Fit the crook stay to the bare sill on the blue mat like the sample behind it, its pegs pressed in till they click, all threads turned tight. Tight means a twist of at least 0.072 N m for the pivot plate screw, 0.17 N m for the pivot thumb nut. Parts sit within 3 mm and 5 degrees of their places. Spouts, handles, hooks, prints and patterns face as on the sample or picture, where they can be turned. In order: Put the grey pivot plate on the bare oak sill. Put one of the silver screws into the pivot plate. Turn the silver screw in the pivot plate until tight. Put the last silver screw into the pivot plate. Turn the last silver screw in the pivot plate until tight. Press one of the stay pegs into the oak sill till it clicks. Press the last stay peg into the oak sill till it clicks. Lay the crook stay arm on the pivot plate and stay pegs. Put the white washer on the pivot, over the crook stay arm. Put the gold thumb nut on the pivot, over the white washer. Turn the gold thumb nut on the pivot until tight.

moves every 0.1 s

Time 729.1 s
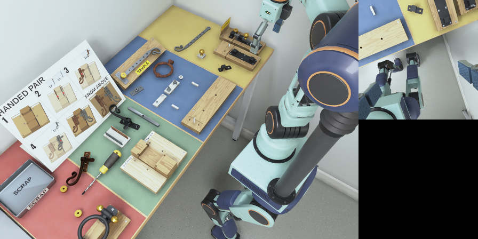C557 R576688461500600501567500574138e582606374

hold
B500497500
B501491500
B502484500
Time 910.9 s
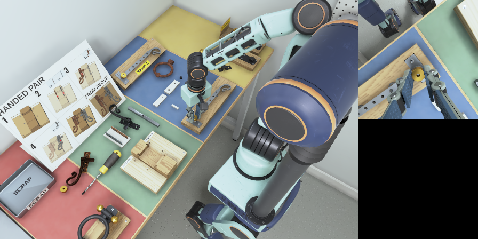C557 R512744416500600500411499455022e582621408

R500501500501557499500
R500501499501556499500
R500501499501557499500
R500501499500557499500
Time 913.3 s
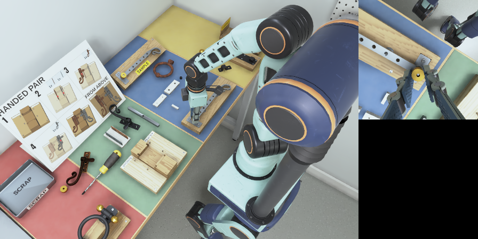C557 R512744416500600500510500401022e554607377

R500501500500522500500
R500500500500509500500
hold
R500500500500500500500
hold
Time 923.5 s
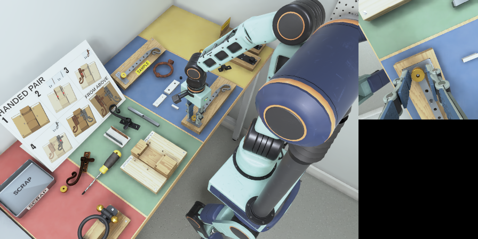C557 R512744416500600500421500561031e567611391

R500501500500443500500
R500501501500443500500
R501500500500443500500
R500500500499444500500
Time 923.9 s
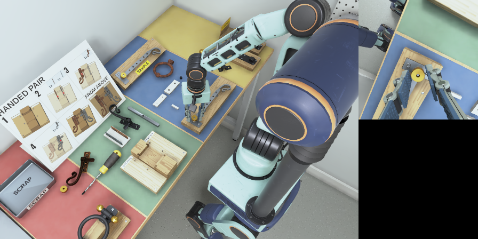C557 R512744416500600500402500480031e577617403

R500500500499456500500
R500500500500471500469
R500500500500485500500
R500500500
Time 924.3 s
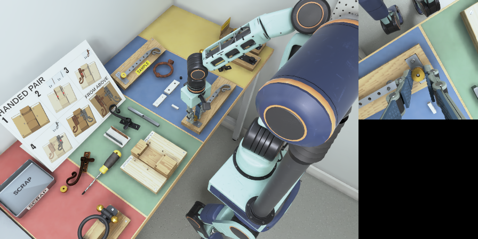C557 R512744416500600500423500436022e583623411

R500500500500500500500
R500500500500502500500
R500500500500509500500
R500500500500518500500
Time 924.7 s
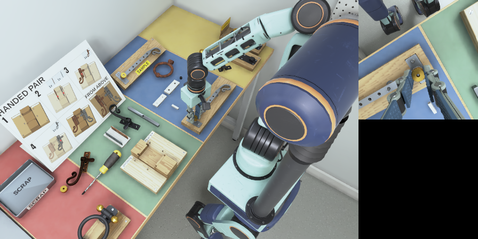C557 R512744416500600500420500440022e582622410

R500500500501533500500
R500500500501547500500
R500500500501553500500
R500500500501554499500
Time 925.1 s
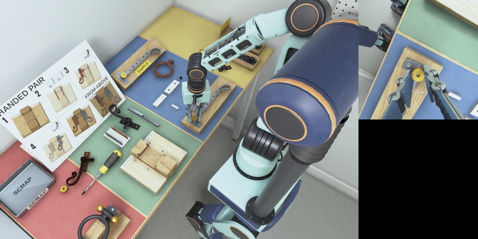C557 R512744416500600500400500498022e575615401

R500500500500555499500
R500500500501555499500
R500500499501555499500
R500500500501555499500
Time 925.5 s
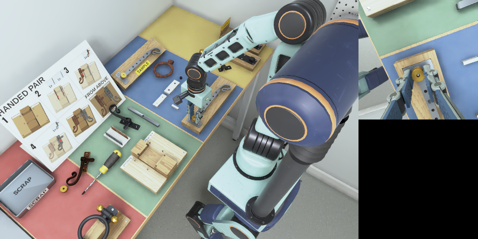C557 R512744416500600500431500572022e566610390

R500500500500554499500
R499500500500554499500
R499500500500555499500
R499500500501555500500
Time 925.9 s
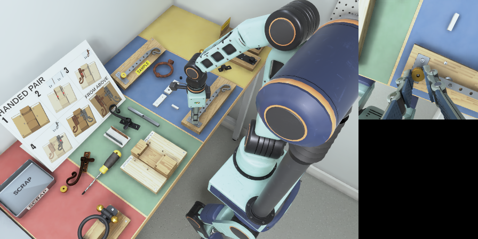C557 R512744416500600500505500600022e560608384

R499500500501555500500
R499500500500554500500
R499500500500554500500
R499500500501555499500
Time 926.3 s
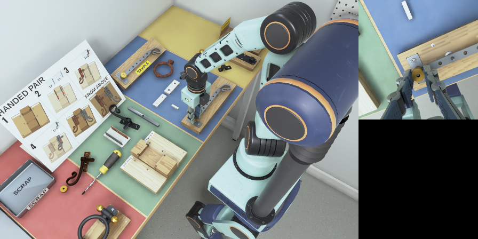C557 R512744416500600500577501564022e557608381

R499500500501555499500
R500500500500554500500
R500500500500554500500
R500500500500554500500
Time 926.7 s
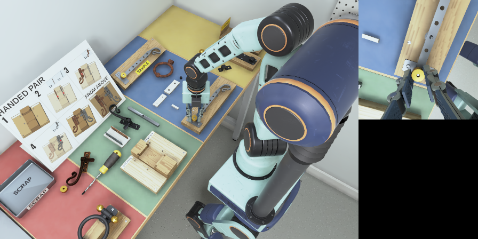C557 R512744416500600500599500488022e555608379

R500500500500554499500
R500500500500555499500
R500500500501555499500e500500500
R500500500500554499500
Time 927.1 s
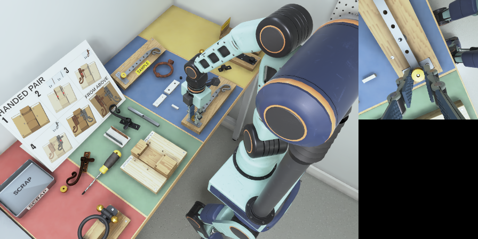C557 R512745416500600500560500420022e554608379

R500500500500543500500
R500500500500530500500
R500500500500517500500
R500500500500507500500
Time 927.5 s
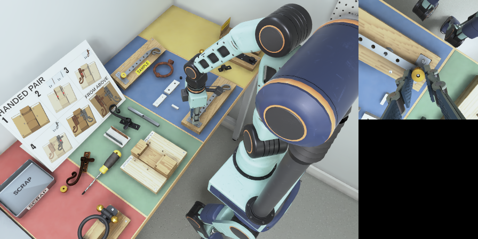C557 R512745416500600500518500402023e554608379

hold
hold
R500499500500500500510
hold
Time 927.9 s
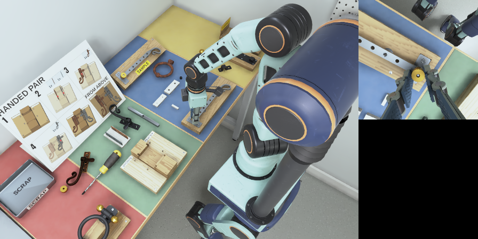C557 R512745417500600500517500401026e554608379

hold
hold
hold
R500497500
R500491500
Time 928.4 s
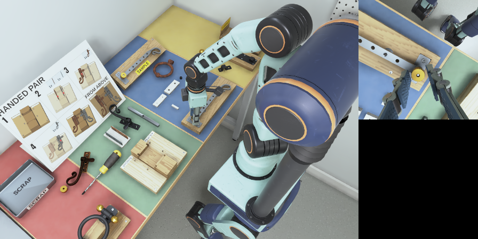C557 R512744417500600500517500401033e554607378

R500482500
R499474501500500500526
R494472506
R488474513
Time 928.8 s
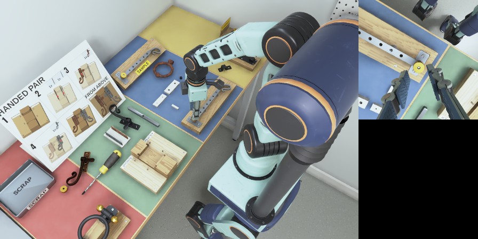C557 R511734417500600500517500401041e556606369

R480480522
R474487528
R474492528
R478494524
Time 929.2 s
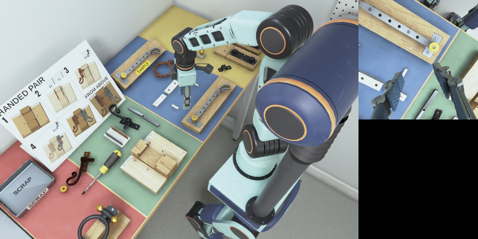C557 R501727428500600499517499401059e554608379

R485495517
R490497511
hold
hold
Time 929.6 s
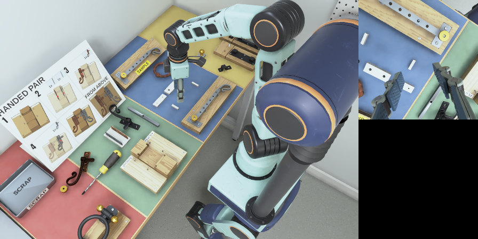C557 R496726434500600499517499401059e552609385

R500500500
hold
hold
hold
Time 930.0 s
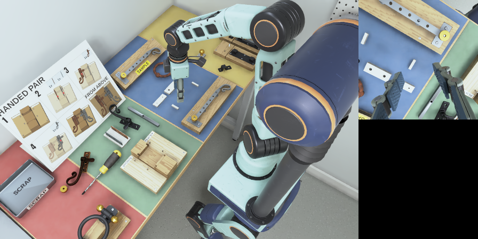C557 R496726434500600500517500401059e552609384

hold
hold
hold
hold
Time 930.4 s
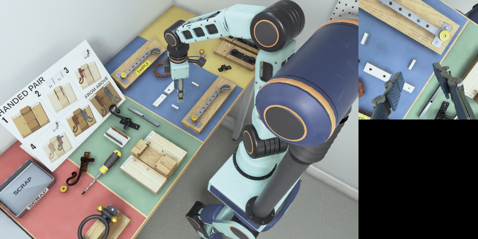C557 R496726434500600500517500401059e552609384

done
